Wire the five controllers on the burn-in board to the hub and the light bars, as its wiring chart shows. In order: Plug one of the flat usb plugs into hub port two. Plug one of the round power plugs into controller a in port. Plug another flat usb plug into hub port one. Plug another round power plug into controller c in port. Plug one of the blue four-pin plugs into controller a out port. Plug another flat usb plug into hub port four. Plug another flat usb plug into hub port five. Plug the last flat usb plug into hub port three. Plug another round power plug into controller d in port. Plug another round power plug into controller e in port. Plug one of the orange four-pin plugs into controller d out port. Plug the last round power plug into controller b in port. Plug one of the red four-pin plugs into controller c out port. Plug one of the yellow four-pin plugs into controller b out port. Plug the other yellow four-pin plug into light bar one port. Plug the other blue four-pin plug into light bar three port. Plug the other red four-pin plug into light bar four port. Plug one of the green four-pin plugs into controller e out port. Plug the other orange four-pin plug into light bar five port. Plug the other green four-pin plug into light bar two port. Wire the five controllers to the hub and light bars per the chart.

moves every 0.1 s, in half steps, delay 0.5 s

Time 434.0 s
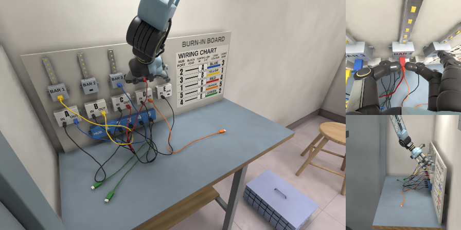C530 R470559428480567572592487537007t500483657i530595676m500513661r470595676e542416357

R500500508
R500500502t500516491m500472481
R500500500t500506497m500489494
Rt500499500m500500499
Rm500501500
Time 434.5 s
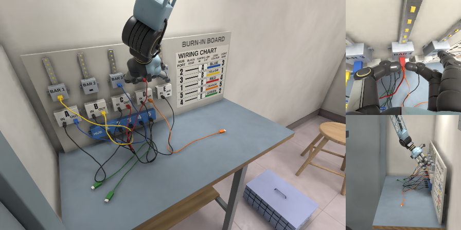C530 R470559428484567572593487533008t500483657i530595676m500514661r470595676e541416356

Rt500499500
Rt500498500m500502500
Rt500496500i500502499m500504500r500502499
Rt500497500m500505500
Rt500499500i500511495r500511494
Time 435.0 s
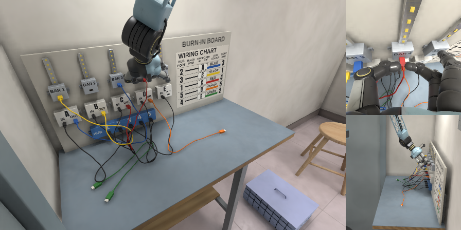C530 R470559428484567573593487533007t500483657i530595676m500513662r470595676e541416356

Ri500519490m500502499r500517491
R502498498t500500501i500517490r500517490
R504492494t500497501i500516489m500502499r500516489
R508482486i500512491r500511491
R516472474500496500500i500509493r500510492
R524464462500492500500t500499500i500505496
